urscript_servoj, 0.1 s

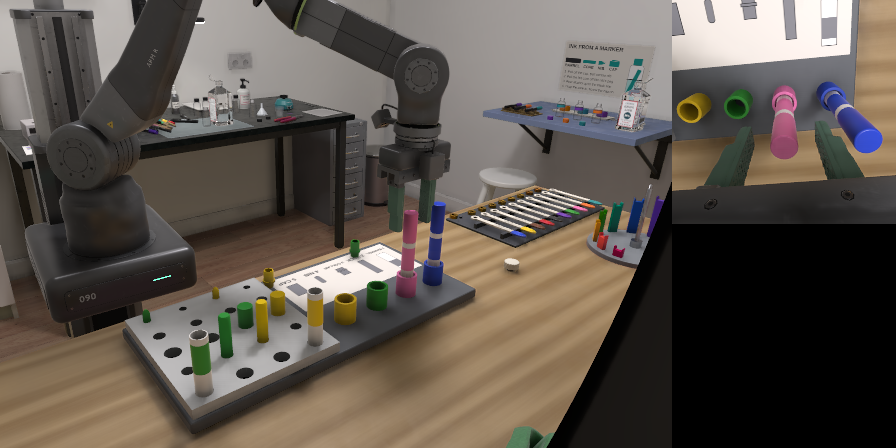R joints -46 43 70 0 67 43, 499 366 153, 0 0 -100, -6 100 0, 54. Torso joints 436. Camera 1061 -174 464, -75 53 -39, 57 82 1
servoj([-0.8092, 0.7482, 1.2297, -0.0020, 1.1642, 0.7520])
rq_move(130)
set_torso([0.436])

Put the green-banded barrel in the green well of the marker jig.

servoj([-0.8091, 0.7411, 1.2237, -0.0021, 1.1773, 0.7519])
